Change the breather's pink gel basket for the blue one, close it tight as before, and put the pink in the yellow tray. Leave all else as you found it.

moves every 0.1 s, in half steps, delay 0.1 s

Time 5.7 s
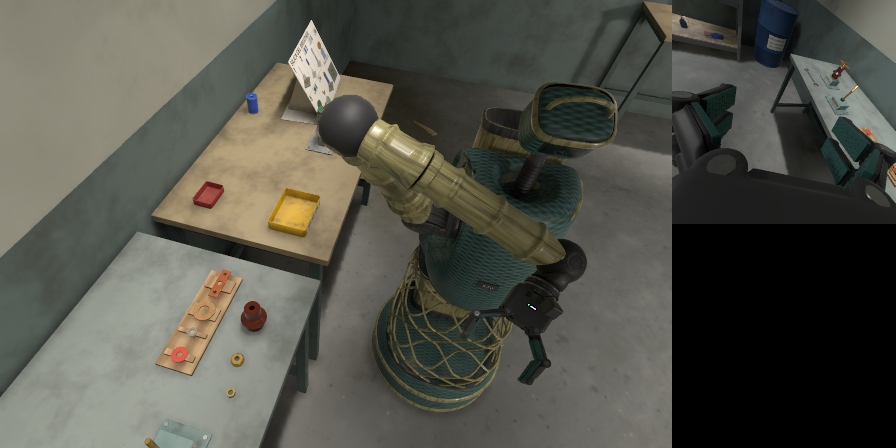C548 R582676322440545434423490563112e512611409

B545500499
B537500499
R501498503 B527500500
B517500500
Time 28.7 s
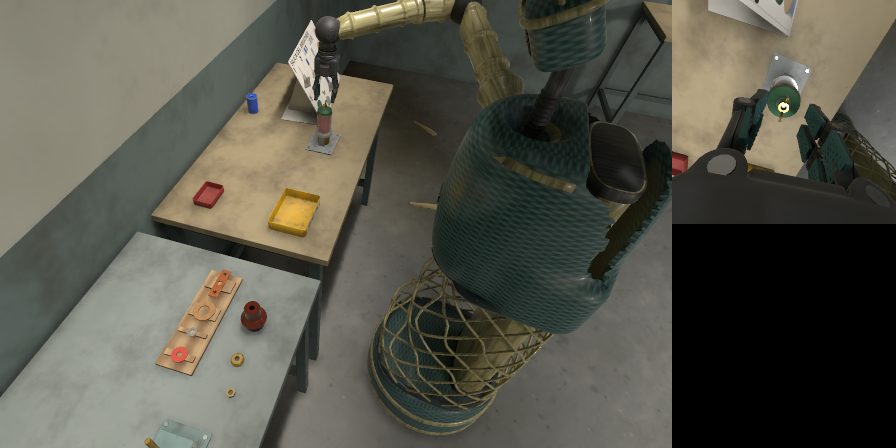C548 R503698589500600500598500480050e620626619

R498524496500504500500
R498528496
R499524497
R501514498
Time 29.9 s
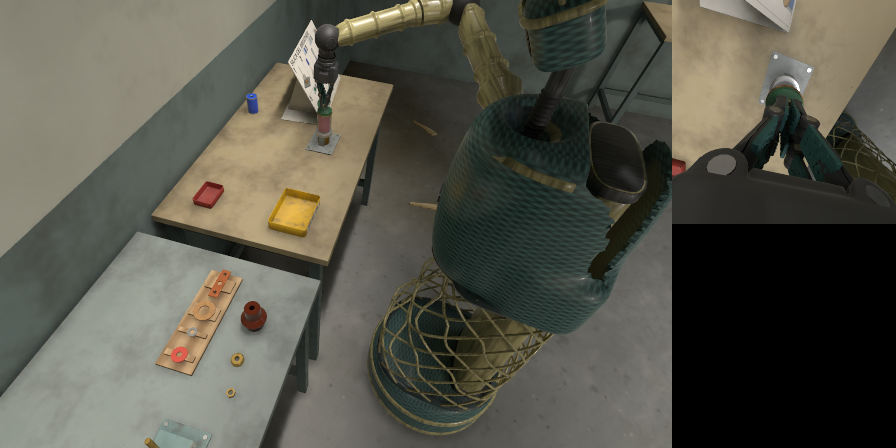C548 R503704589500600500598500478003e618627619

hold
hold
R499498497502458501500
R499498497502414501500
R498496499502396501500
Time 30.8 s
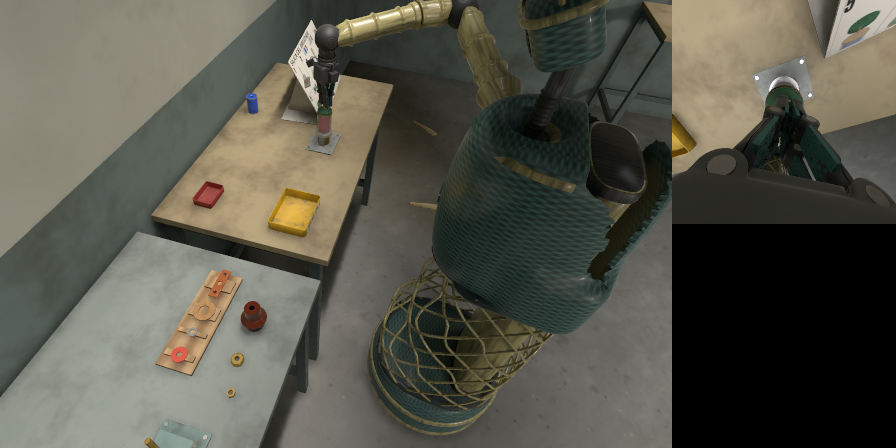C548 R503704589501600500565500576003e619630620

R497494498501394503500
R495494497501394503500
R495494497501394503500e501512503
R496492495501394503500
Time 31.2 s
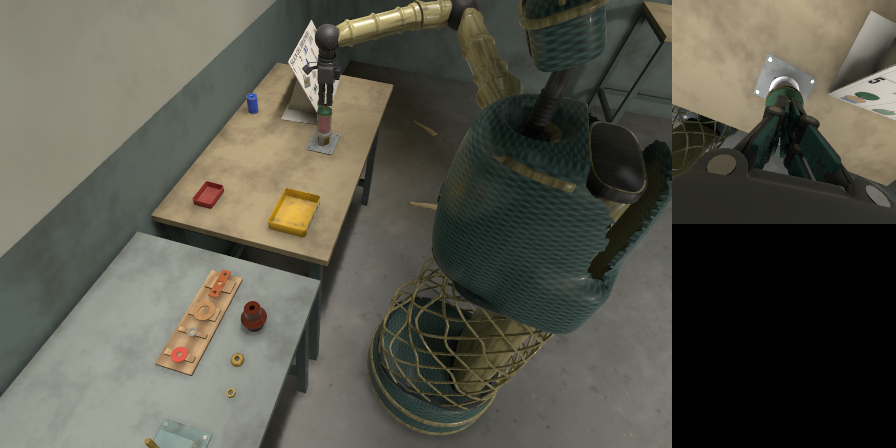C548 R503704589501600500492500600003e619632621

R496492495499396502500
R496494495499396502500
R499498497500396500500e498516503
R502500501500396500500
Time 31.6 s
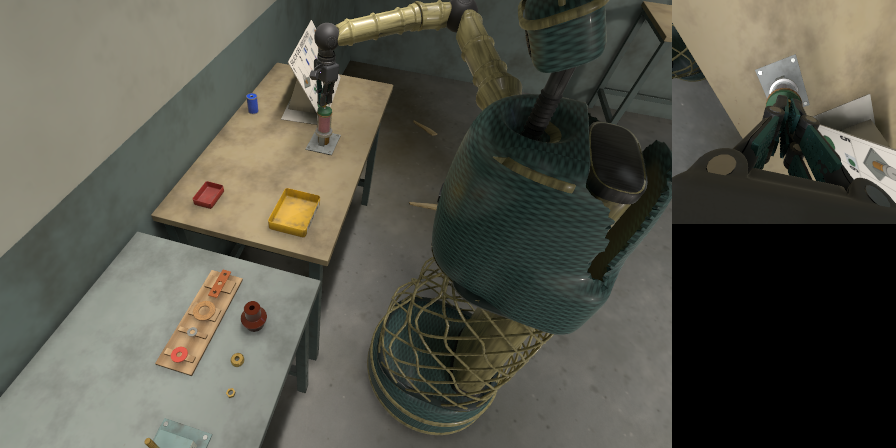C548 R503703589500600500424500565003e619634621

R502500501500396500500
R500498500502396501500
R499496497502402501500
R501496498500438500500
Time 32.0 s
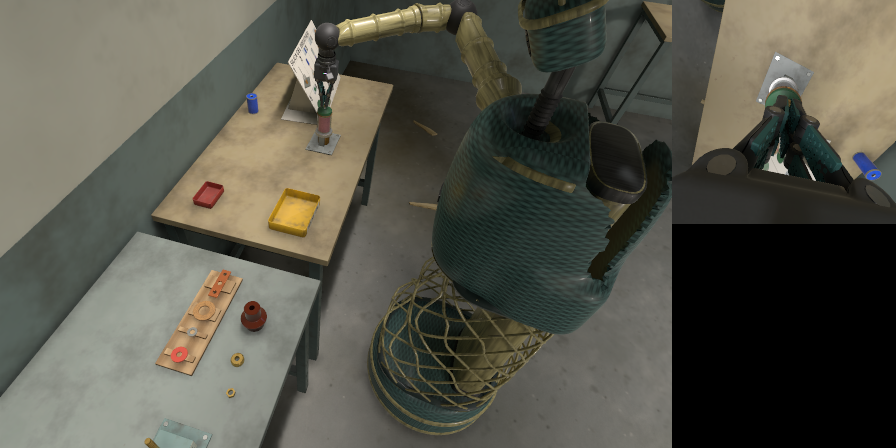C548 R503703589500600500400500495003e619636622

hold
hold
R499500497
hold
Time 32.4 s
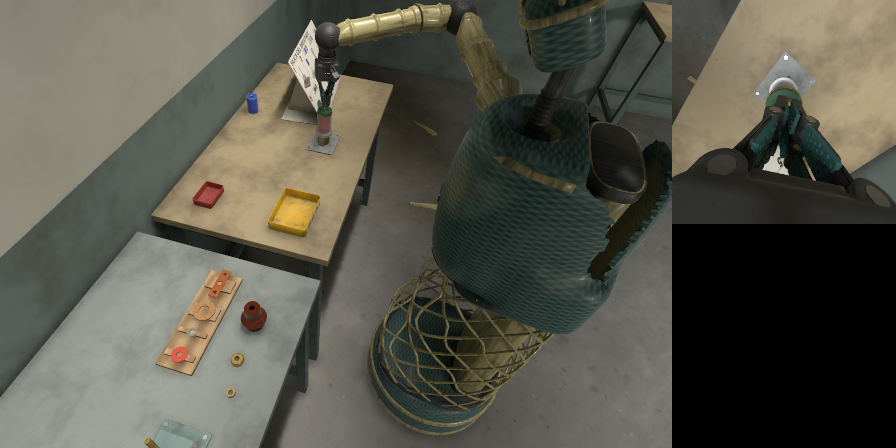C548 R503703589500600500401500485003e619636622

hold
R498486499
R499474494500502500500
R503474473500518500500
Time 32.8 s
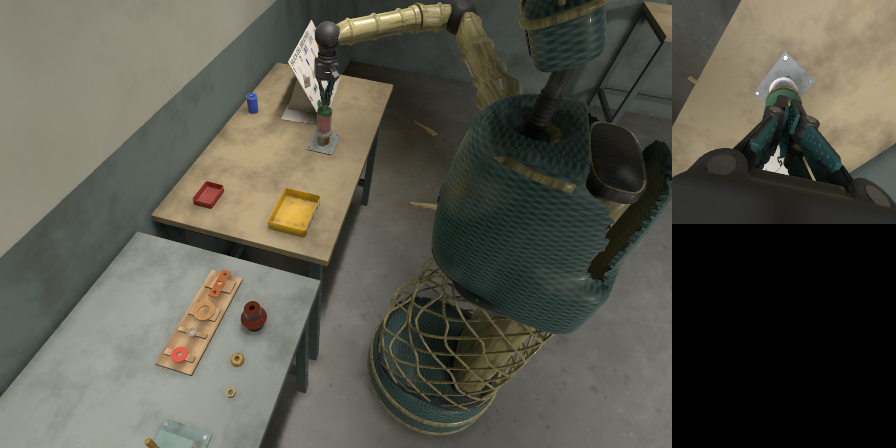C548 R503700589500600500401500486003e619635622

R507484450500538500500
R509500433500550500500e488494497
R511516429500556500500
R512534427498560499500
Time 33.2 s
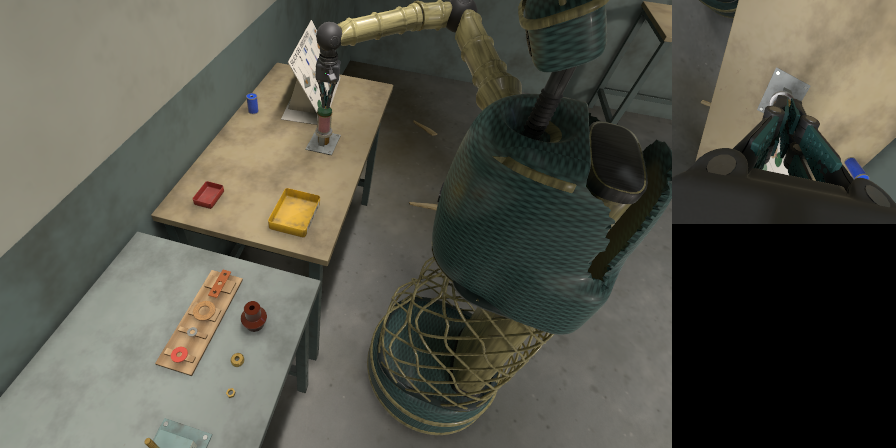C548 R505700576500600500402500520003e617633621

R513548426498560499500
R512564425500560500500
R510576428500558500500
R510588435498550499500
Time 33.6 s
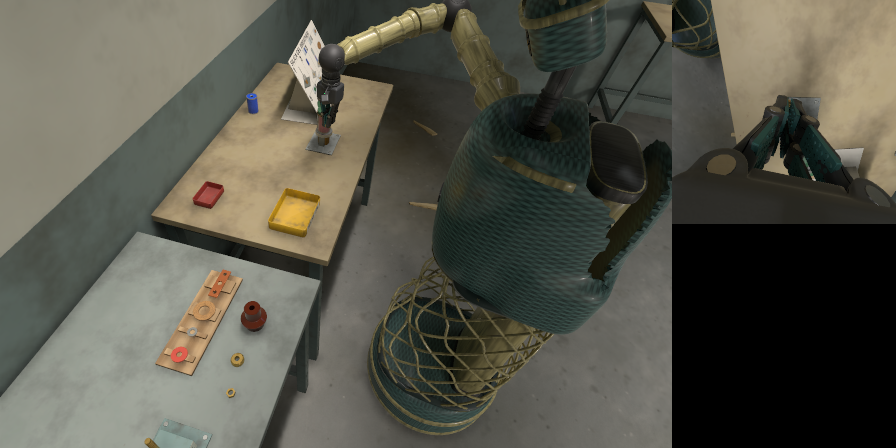C548 R508714561500600501420500560003e610633620

R510596447497542501500e463532498
R507604462499532502500e467542500
R504604474499522502500
R502588485500512500500
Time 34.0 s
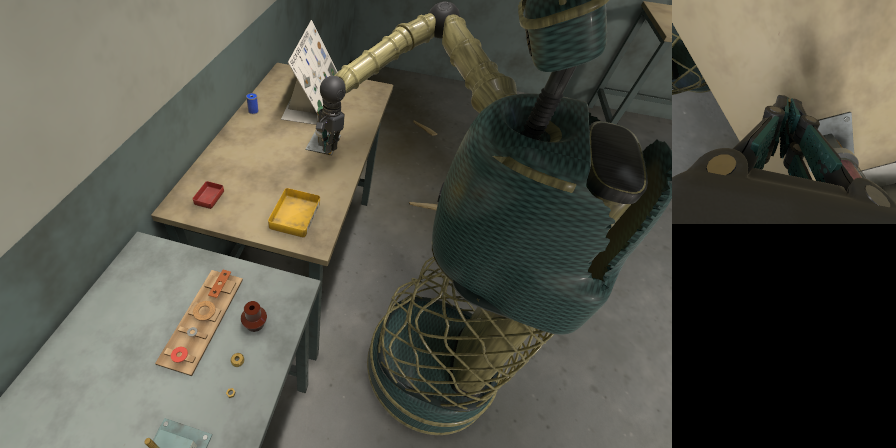C548 R509735552500600500437500578003e602640619

R501566494
R499542497
R500524500
R500510500
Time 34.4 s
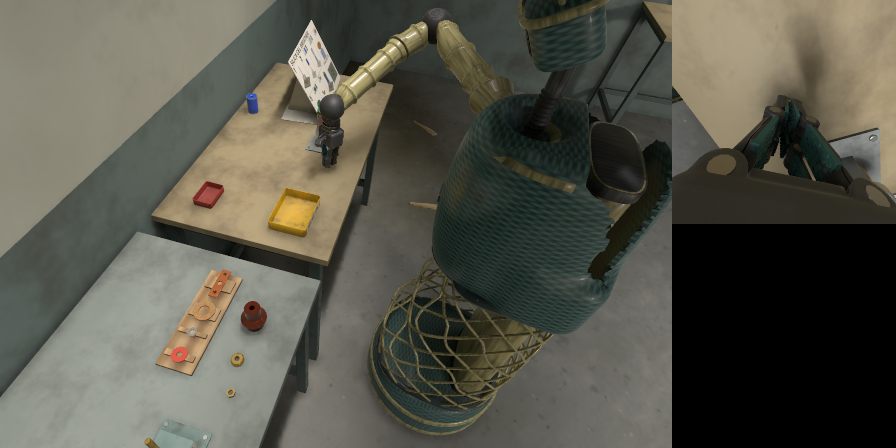C548 R509746551500600500439500579003e599644619

hold
hold
R500502500500500500538
R500500500
hold
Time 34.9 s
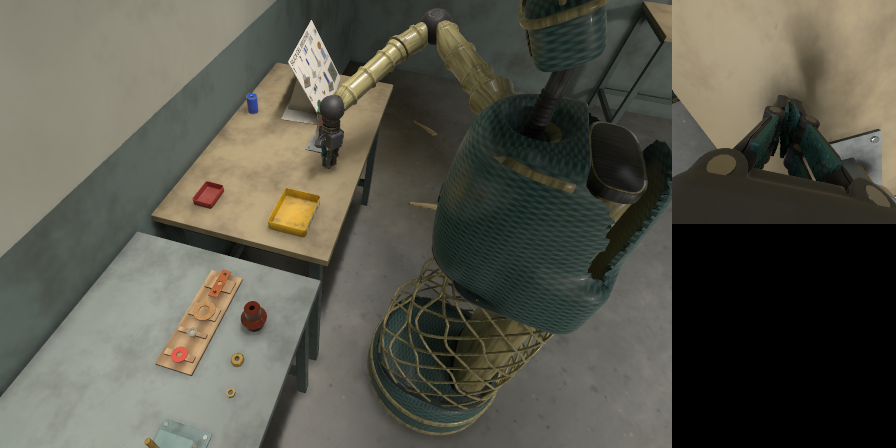C548 R509746551500600500439500579017e599644619

R503496499
hold
R500498500
hold
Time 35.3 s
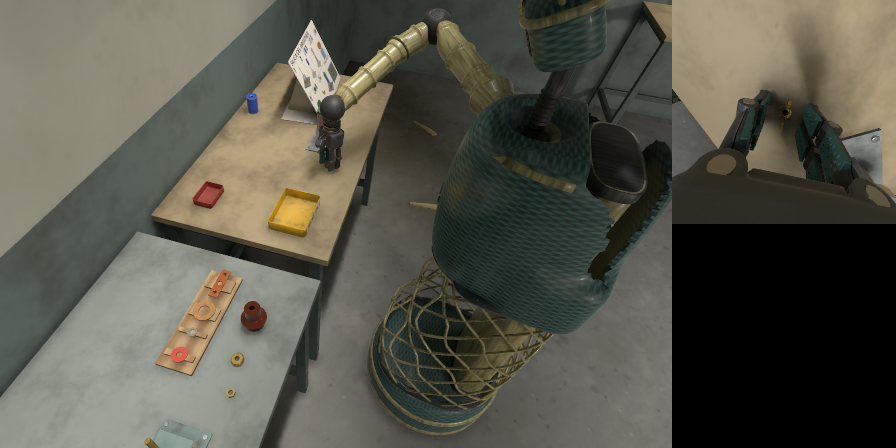C548 R509746551500600500439500579044e599644619

hold
R501488498499504502500
R503474499497508505540
R506456501494516513500
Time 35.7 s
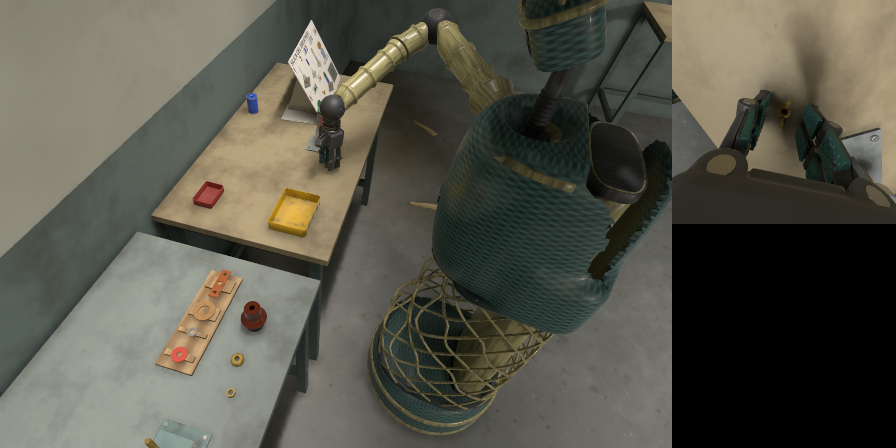C548 R509744551499600499440500580044e601643619

R512444503493526519500
R525446509490538527500
R531454515490546534500e620526523
R532464520491548537500
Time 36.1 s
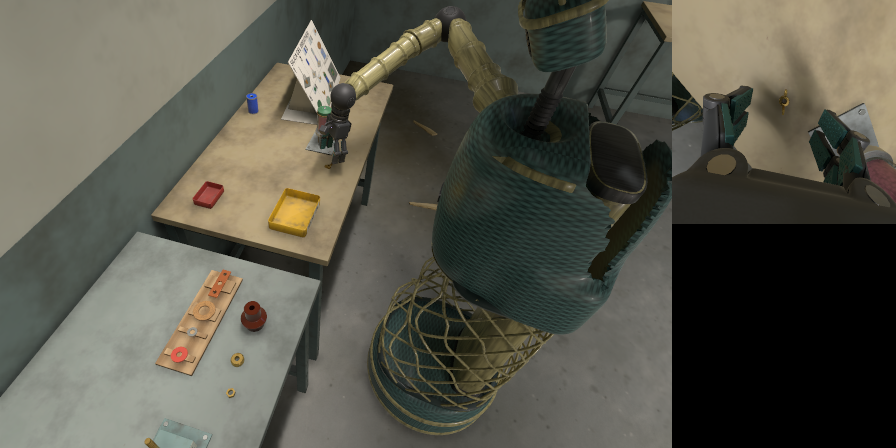C548 R513734553482598496461497592084e621645624

R528468527493548538500
R518470535496548537500
R511468542500550538500
R503468549503550537500
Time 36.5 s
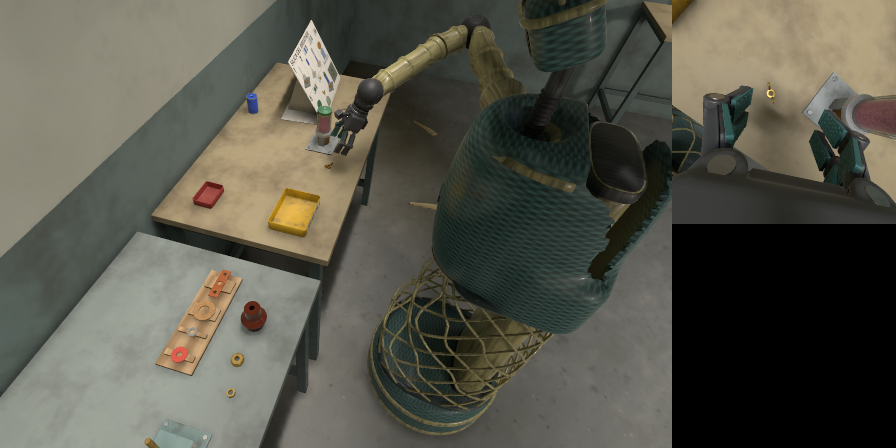C548 R518726560455589503497495600084e643652625

R497470554504550538500
R489470559507548538500
R485468561508548536500
R484472556509542531500
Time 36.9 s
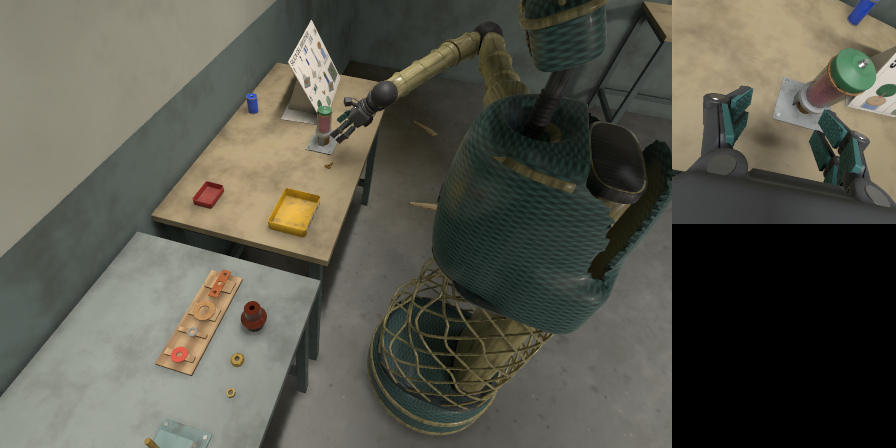C548 R517720572437573526535497594084e651656625

R483478546510534525500
R487486532508524517500
R492492521505516510500
R496494510
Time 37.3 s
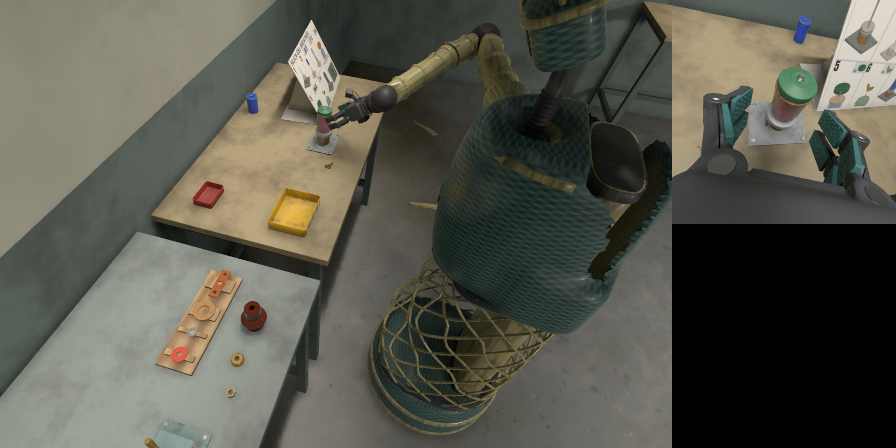C548 R514715581434560544555500583084e648656625

R497498501502502501500
hold
hold
hold
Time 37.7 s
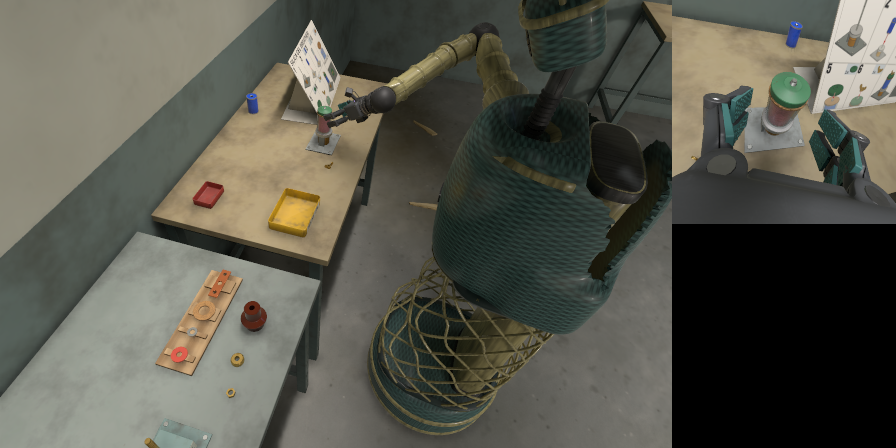C548 R513715582434559546557500582084e647656625

hold
hold
R502500501
hold
hold
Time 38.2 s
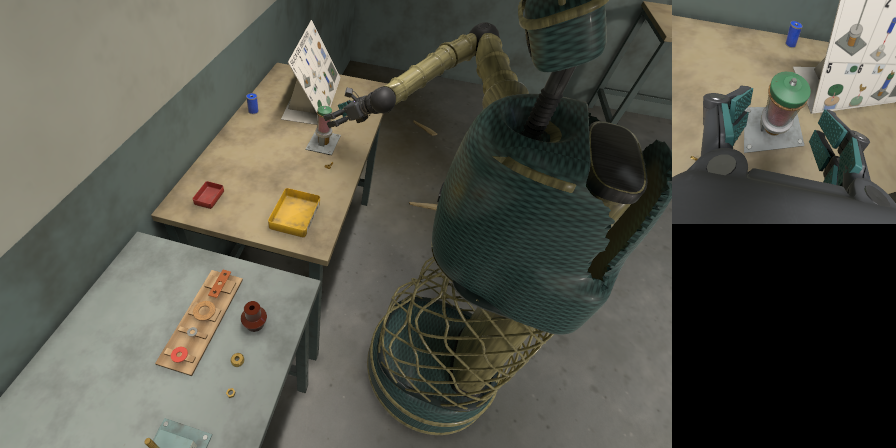C548 R514715582434559546557500582084e647656625

hold
R493508503500500500496
R484518511
R470534521e476508501
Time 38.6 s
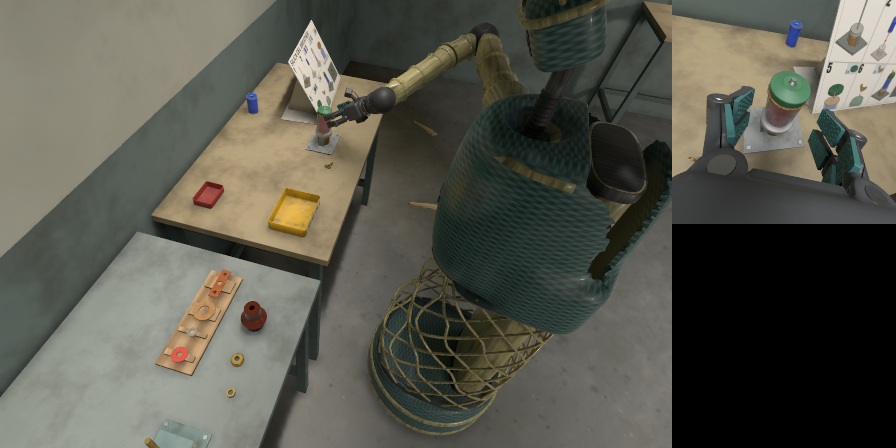C548 R512717583434559546557500582080e646656625

R460546527e470514503
R461544528
R467534522
R479522515
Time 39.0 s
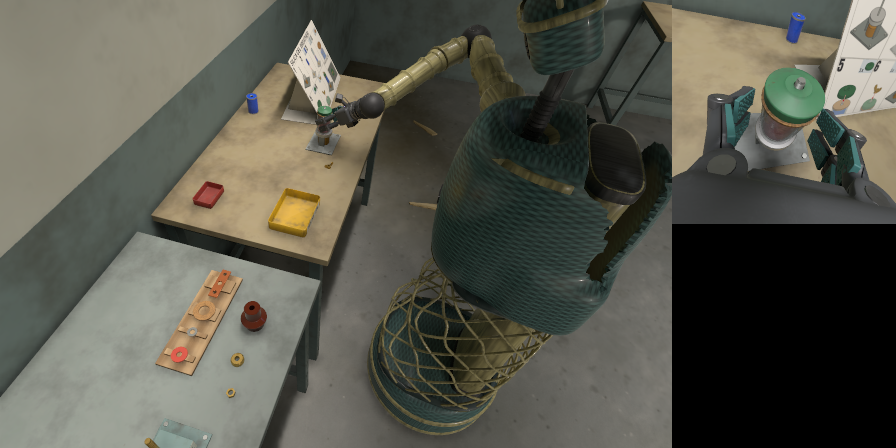C548 R504726589434559546557500582080e640658626

R486516508
R491508504
hold
hold
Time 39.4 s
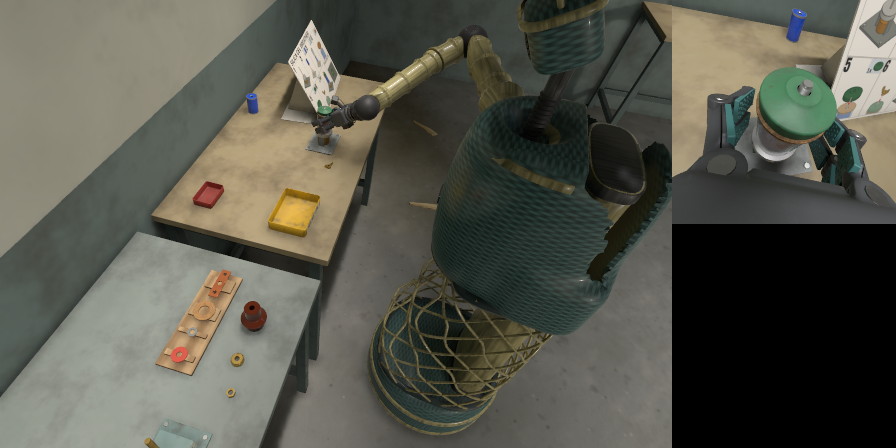C548 R502728590434559546557500582080e637658626

R501498498500500500471
R501500498
hold
hold
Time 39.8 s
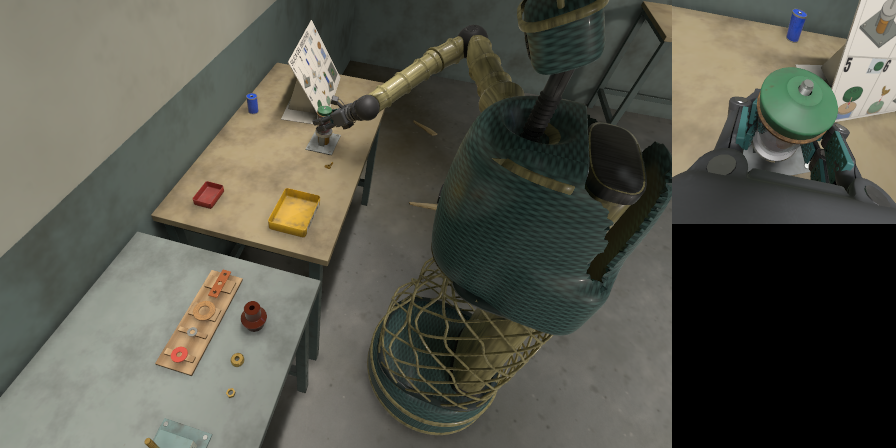C548 R502728590434559546557500582055e638658626

hold
R501500498500500500494
hold
hold
R500500500
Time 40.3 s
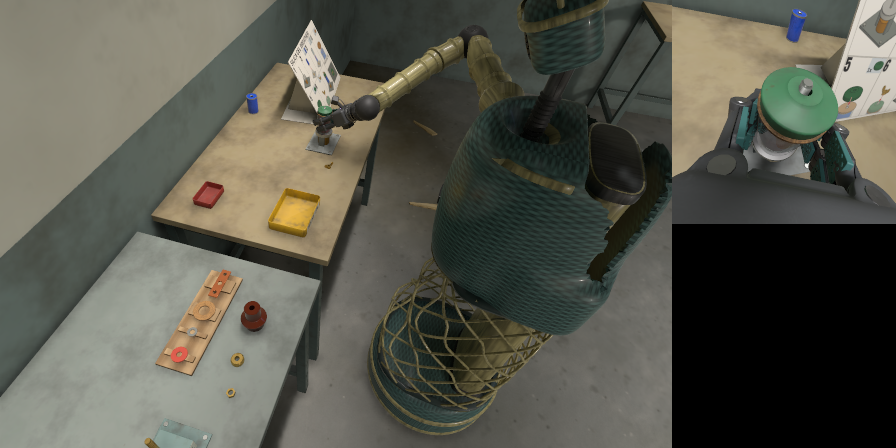C548 R502728590434559546557501582055e638659626

R500498500
R500490500
R500478500
R499458497
R499440497
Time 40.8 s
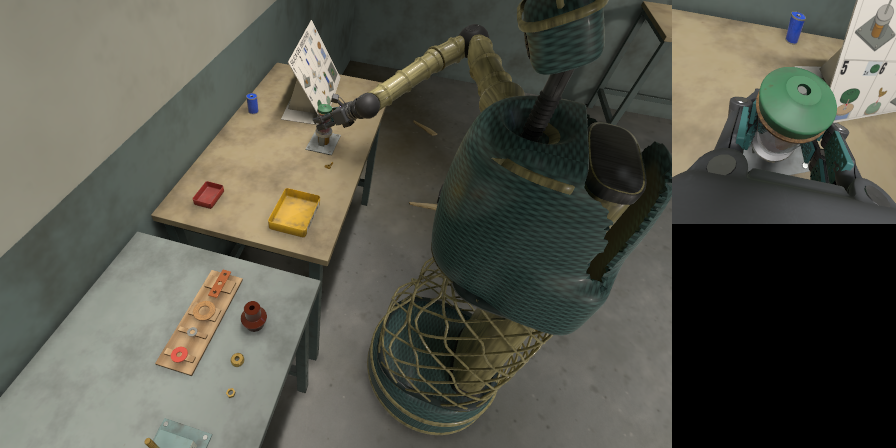C548 R502724590434559546557500582055e639657626

R499428497
R500426500
R498426499
R496424495
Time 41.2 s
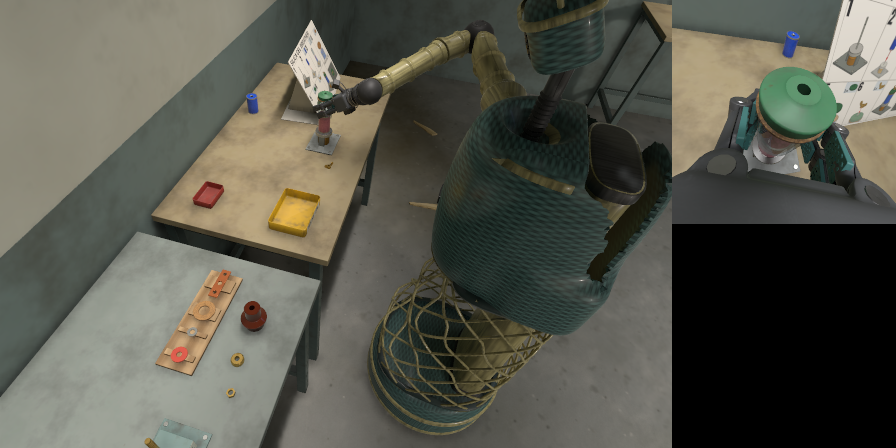C548 R502709590434559546557500582055e642653625

R487422487500498500500
R477430476500496500500
R457462456500490500500
R438496437500486500500e422482496
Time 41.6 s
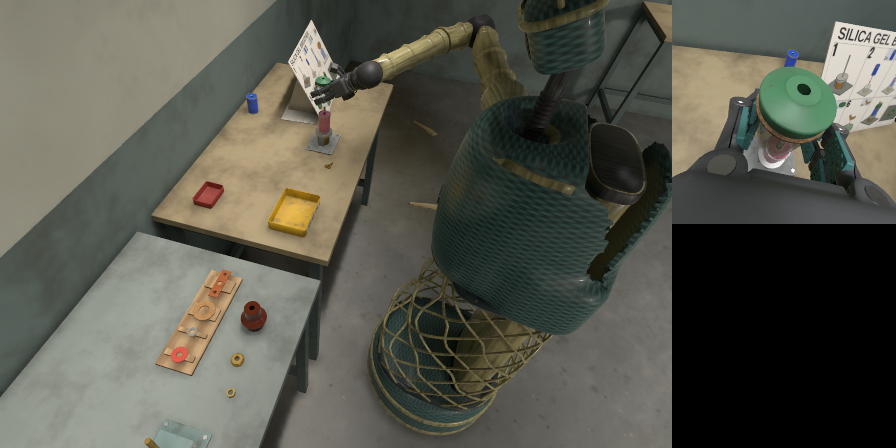C548 R497695585432560543554501584055e637647625

R429526432502486501500
R434544435502486501500
R441556440500484500500
R445564444500486500500
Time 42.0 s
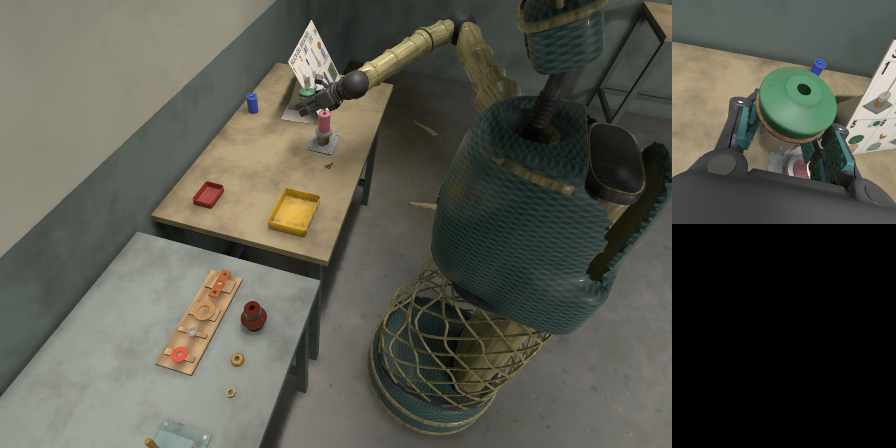C548 R483704571428559536545500590055e618646623

R450574448500488500500
R454580453499490502500
R463586461499490502500
R472592469500492500500
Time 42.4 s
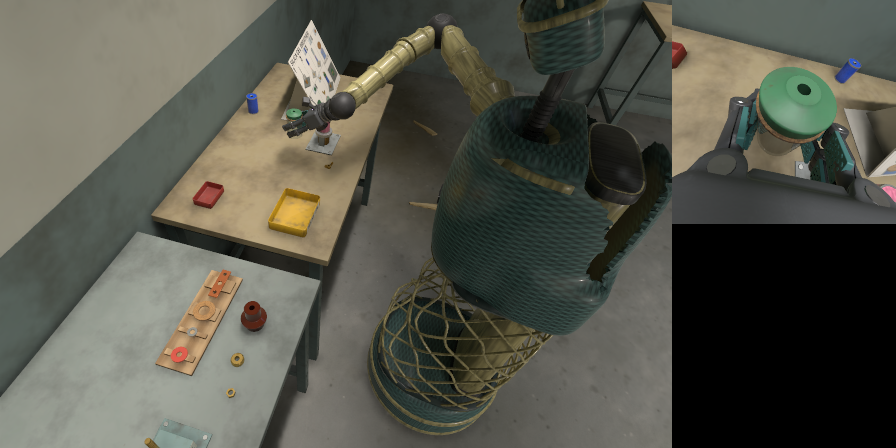C548 R473721561425559530538500593055e602650620

R482592479500494500500e460552492
R489586488
R496572495
R501554498
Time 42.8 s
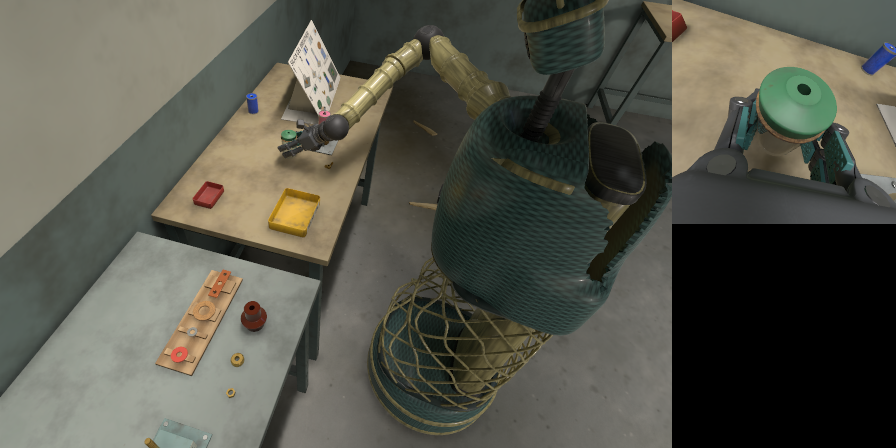C548 R470739558425559528535500594055e595660619

R501536498
R501520498
R503508499
hold
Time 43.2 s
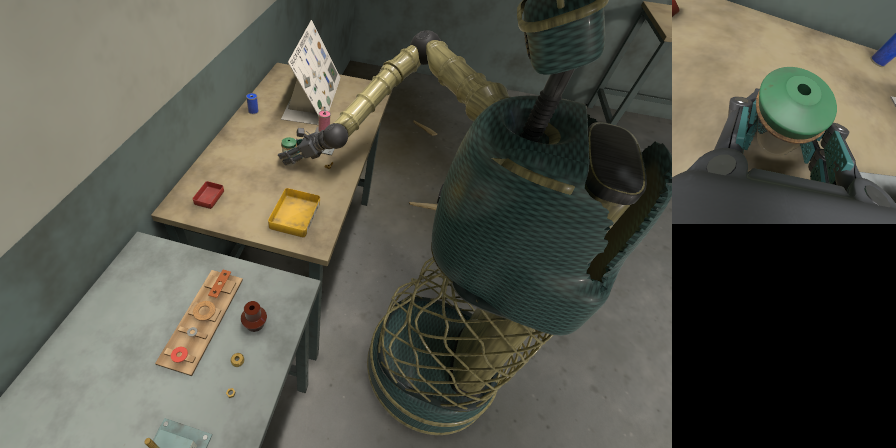C548 R470744558424559528535501594055e594663619

hold
hold
R500504500501500498531
R500502500
R500498500
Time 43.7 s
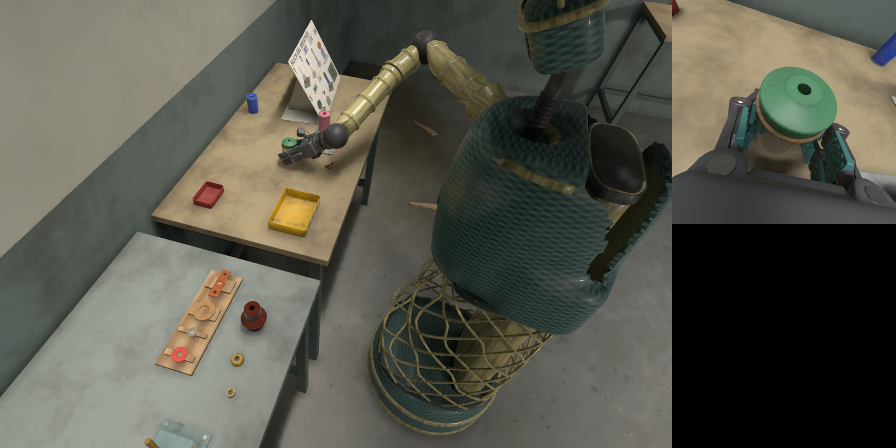C548 R470744558425559528535500594069e594663618

hold
R501496498
hold
hold
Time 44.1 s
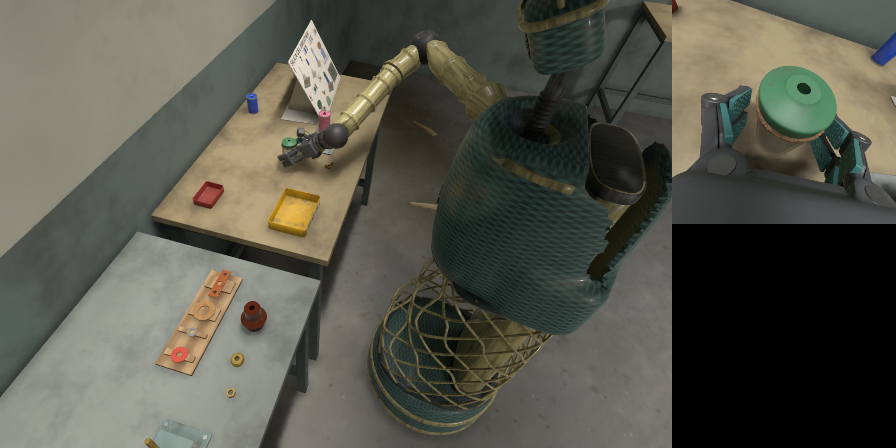C548 R470744558425559528535500594086e594662619

hold
R509492494
R524484489
R547468482
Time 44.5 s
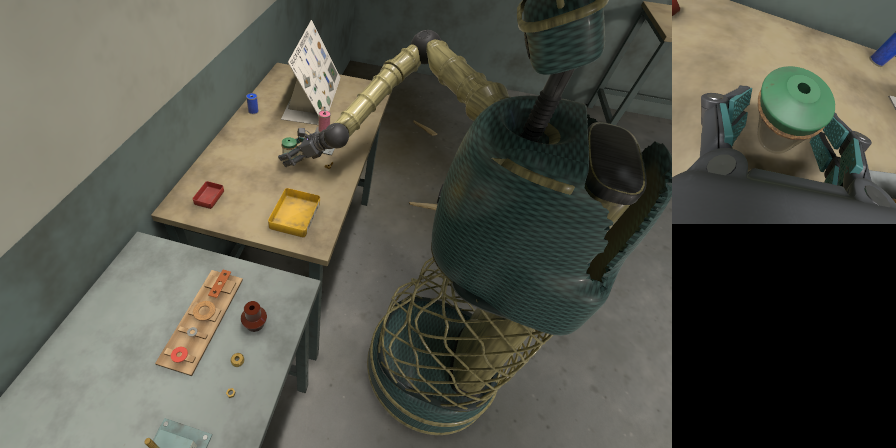C548 R472742557425559528535500594086e595662619

R566454477500502500492
R589444482500506500500
R604442492500508500500
R610444517500514500500
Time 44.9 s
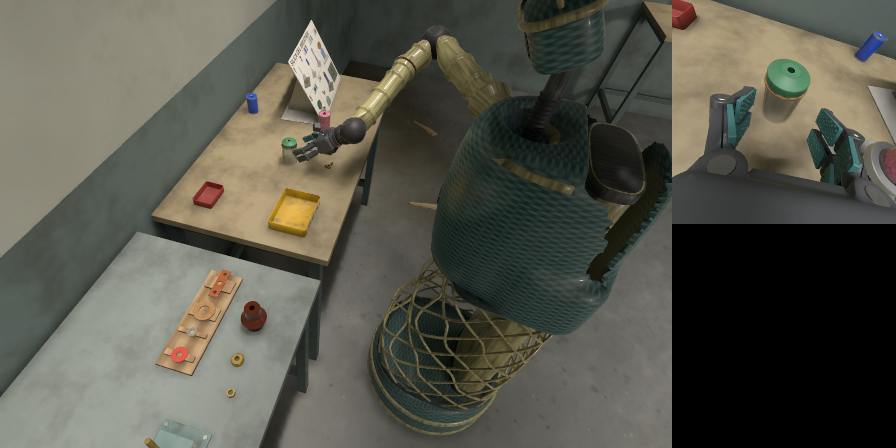C548 R490731554426559531538500592078e608658623

R605446544498518499500
R588448571499520497500
R570446588501520498500
R546452592500518500500
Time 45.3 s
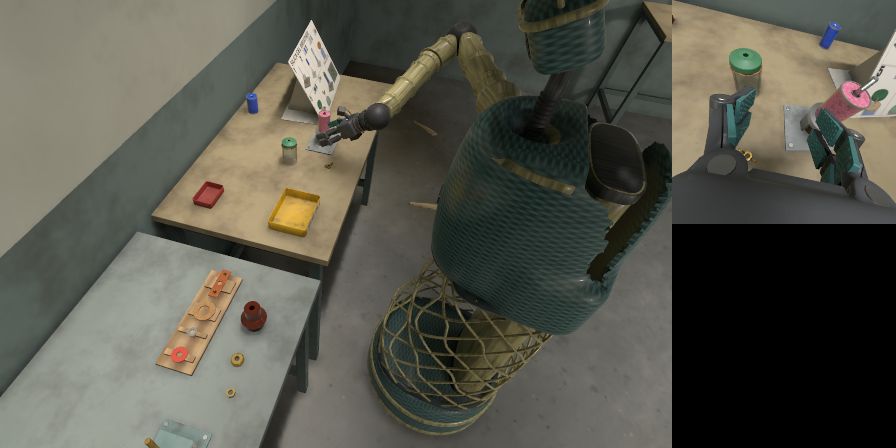C548 R509720567431560540550500587078e634656626

R527460585498514499500
R512472564501510498500
R506482539501508498500
R501492517
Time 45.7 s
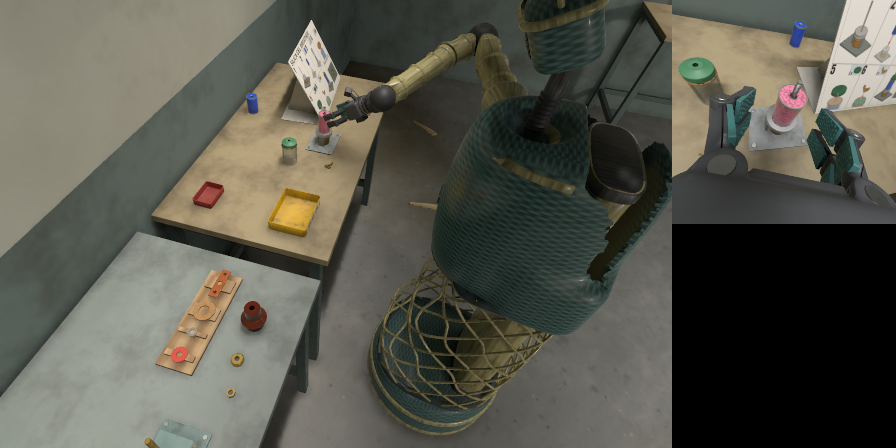C548 R513713582434561545557500582078e647656625

R500496504
hold
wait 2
R498500496
R496504500500500500494
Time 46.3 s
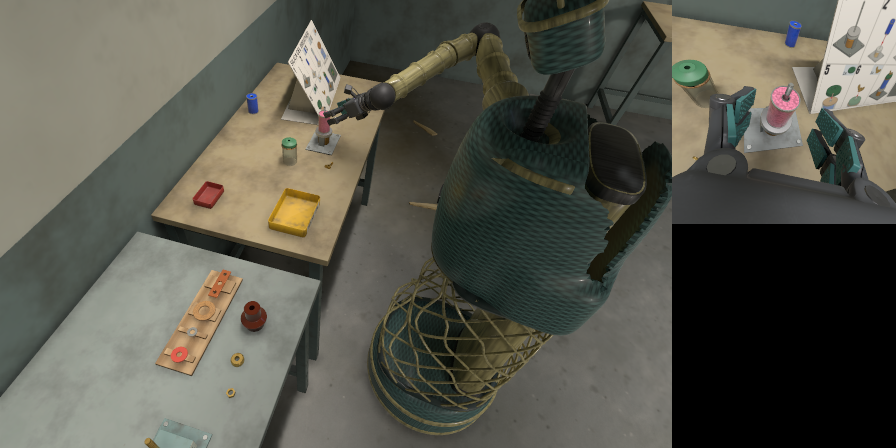C548 R513713582435561546557500582078e647656625

R489512507e496510502
R479526515
R466544524
R461548525
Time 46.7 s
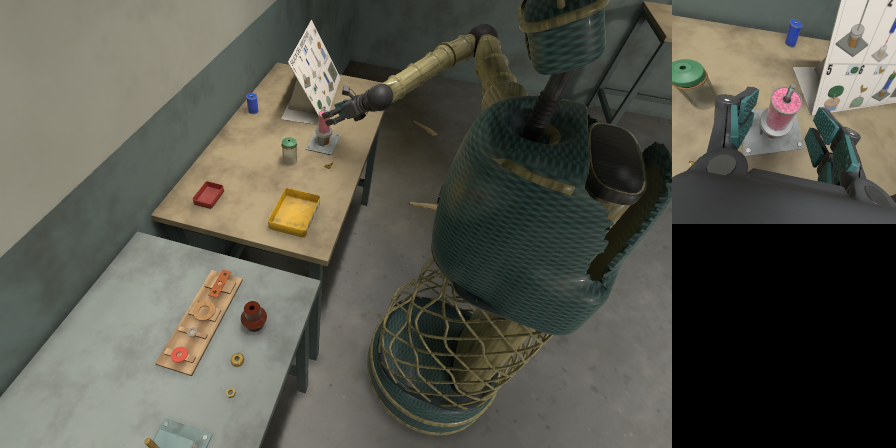C548 R510717585435561546557500582072e644657626

R466542524
R477530518
R483520513
R490514505
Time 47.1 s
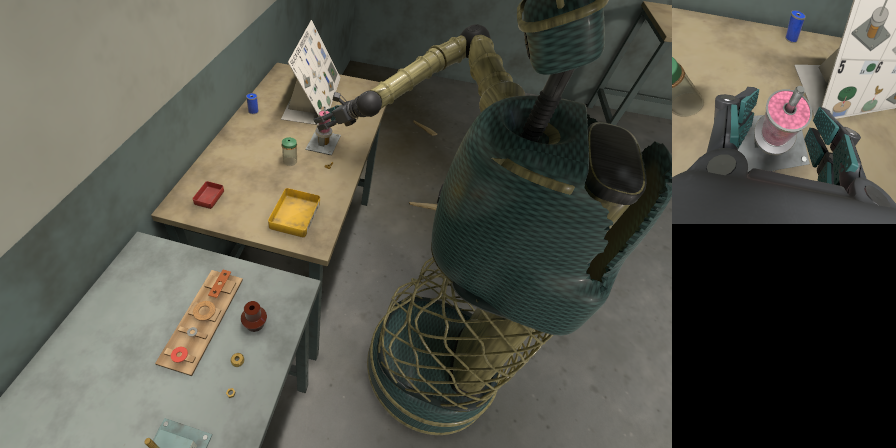C548 R503726590435561546557500582072e639658626

R494506501
hold
R499498497502500501471
hold
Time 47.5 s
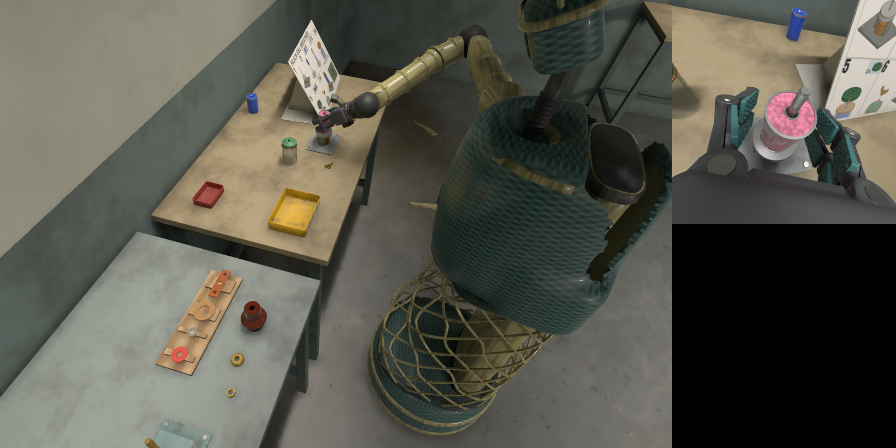C548 R502727590435561546557500582071e638658626

hold
R501498498
R503498499
R503498499500500500496
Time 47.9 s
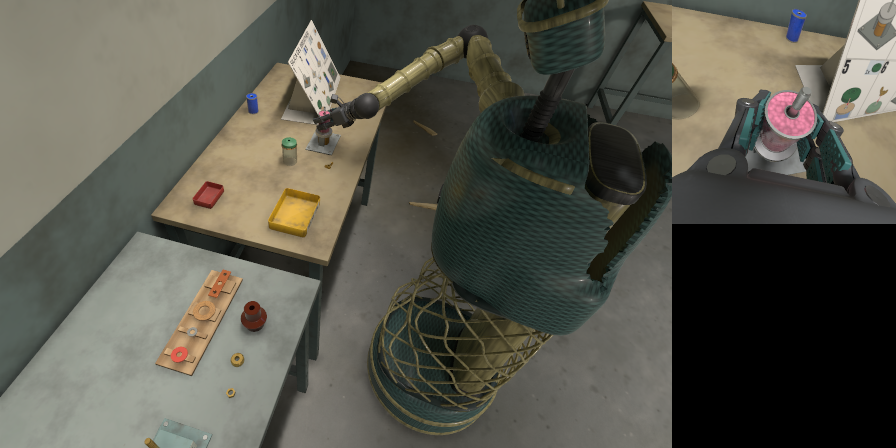C548 R502727590435560546557500582046e638659626

hold
hold
R498498499
hold
R498498499
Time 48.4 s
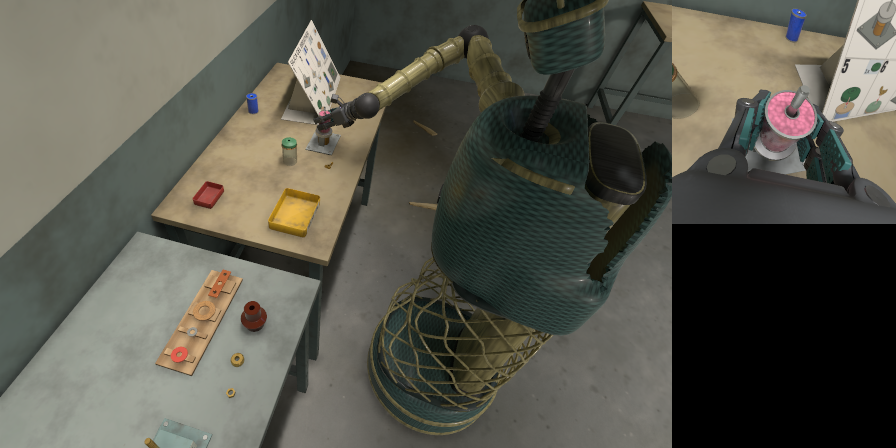C548 R502727590435560546557500582046e638659626

R497496498
hold
hold
hold
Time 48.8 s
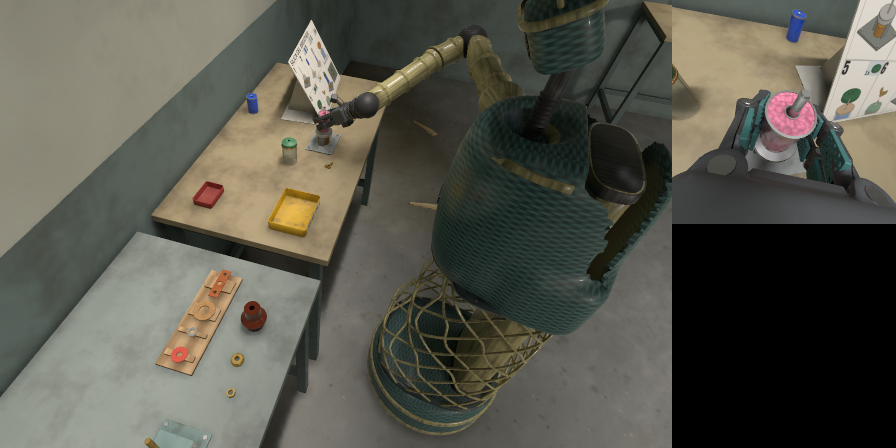C548 R501726590435560546557500582046e637658626

R499488497
R499472497
R499452497
R499438497
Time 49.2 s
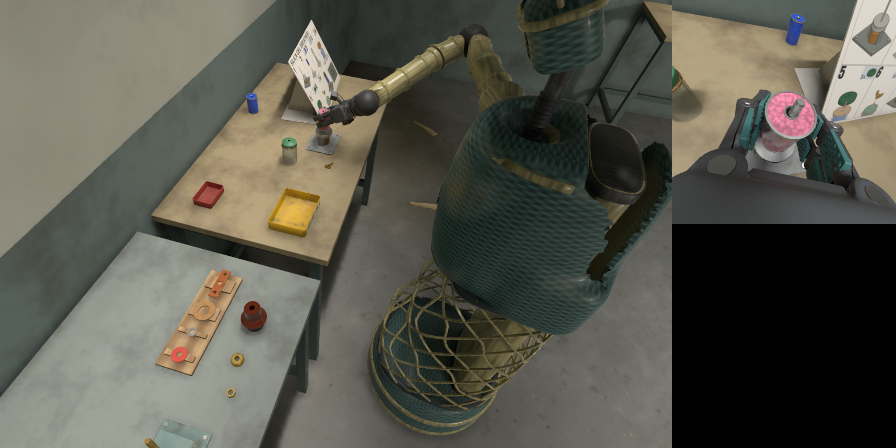C548 R502721590435560546557500582046e639657626

R499430497
R498428499
R498428499
R499430497
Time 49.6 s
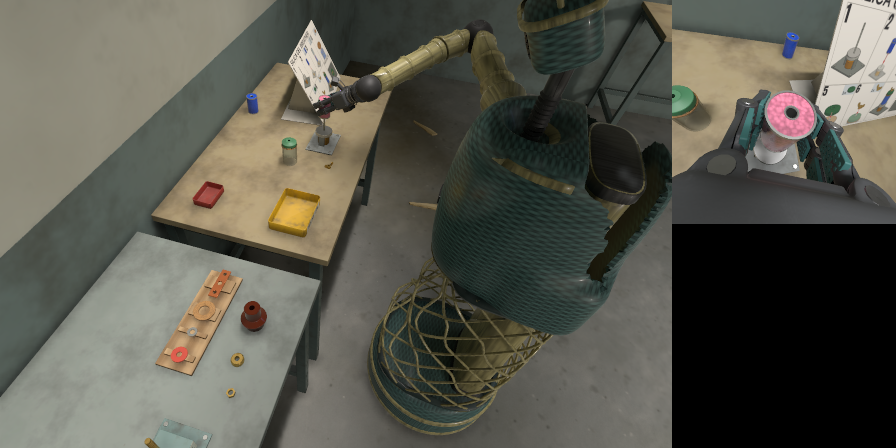C548 R502706590435560546557500582046e641652625

R498432492499498502500
R494440480499496502500
R484470446500494500500
R477500412501490498500e436488500
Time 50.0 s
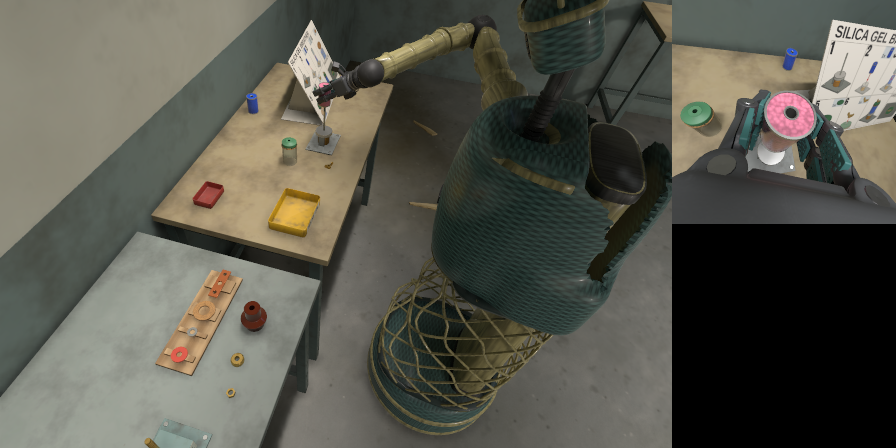C548 R500695585433560544555500583046e639648625

R472520393500486500500e420488495
R472528390500486500500e413484493
R472528390500486500500e405488490
R471530388500484500500
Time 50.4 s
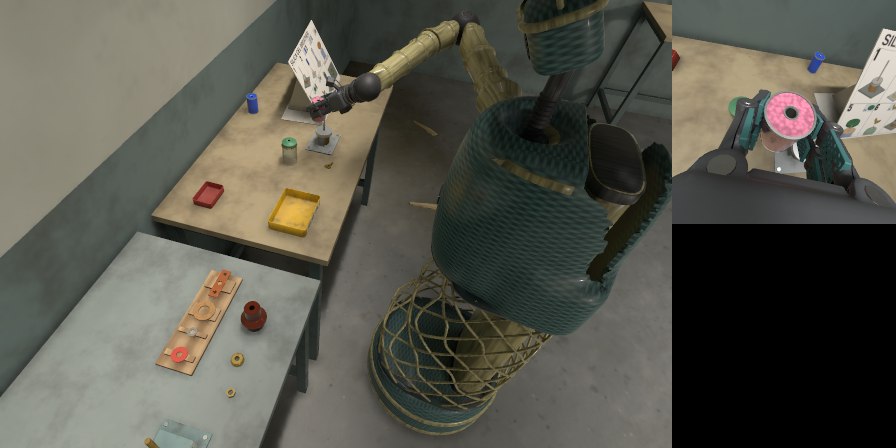C548 R495700562430560537547500588046e620645623

R471530388500484500500
R471530388500486500500
R470530389500486500500
R472530390500484500500
